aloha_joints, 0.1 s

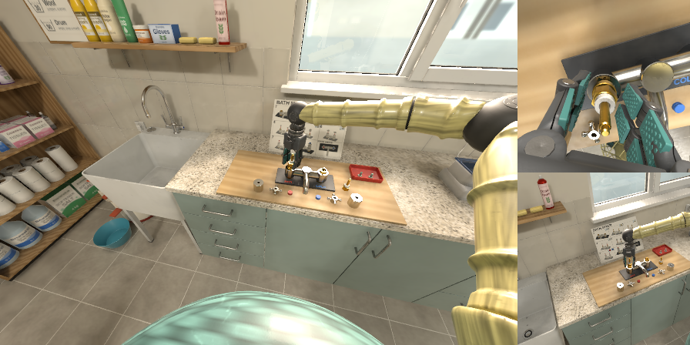R joints 110 27 67 93 -73 -76 -84, 786 -37 114, 0 -1 -100, -58 -82 1, 45. Torso joints 657. Base. Camera 133 13 612, 74 12 -66, 16 -99 0
[1.919, 0.466, 1.164, 1.627, -1.267, -1.327, -1.470, 0.40, 0.657, 0.000, 0.000, 0.000]

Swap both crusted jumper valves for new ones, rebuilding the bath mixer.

[1.890, 0.476, 1.204, 1.626, -1.291, -1.356, -1.901, 0.40, 0.656, 0.000, 0.000, 0.000]
